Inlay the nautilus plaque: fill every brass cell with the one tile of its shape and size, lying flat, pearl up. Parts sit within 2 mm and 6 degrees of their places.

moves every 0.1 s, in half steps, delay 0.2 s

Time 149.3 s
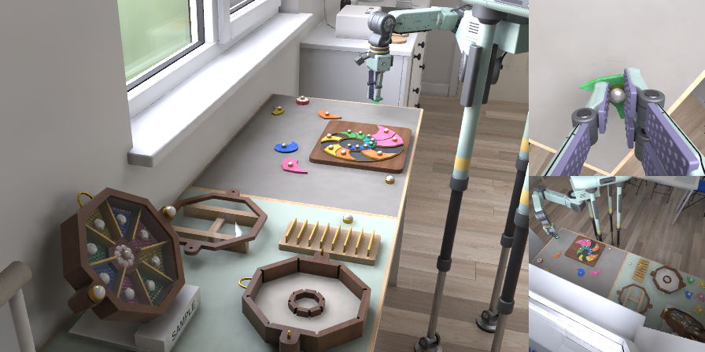C527 R598666746500600500482500598012e678611788

R437488397500572500500e382448482
R437496398498570501500e381458471
R437500397499572503500e376484469
R435502397499574503500e378494462
R435504397498574501500e376510456
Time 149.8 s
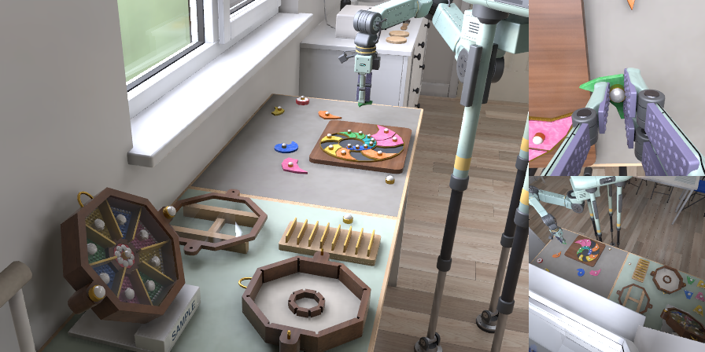C527 R581663720501600501544499590012e646599783

R437506398500572500500e383506446
R441512404501568502500e397496437
R447520414501560502500e408516444
R457524432499548503500e429526456
R472528459499532503500e457520472
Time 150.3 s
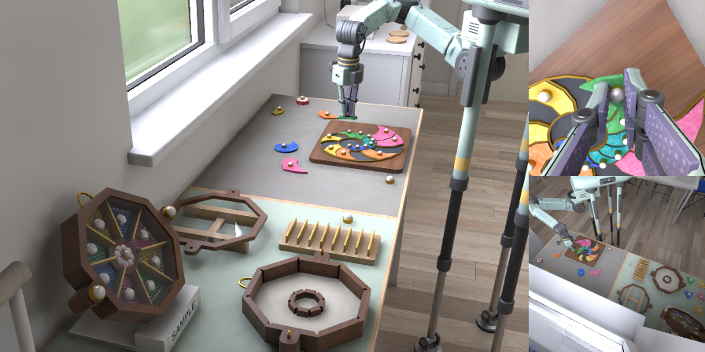C527 R564666692501600501590499544012e615600768

R484524476498520501500e476514485
R495516491
R499506498500502500500
hold
hold
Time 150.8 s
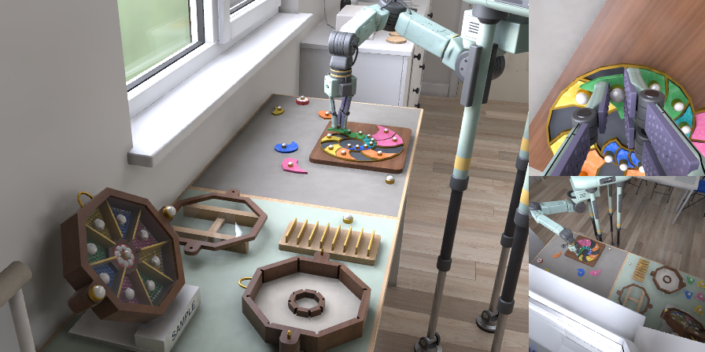C527 R561671687500600500595500532012e609603764

R500506500
R500514500
R500518500
R501516502
R501514502
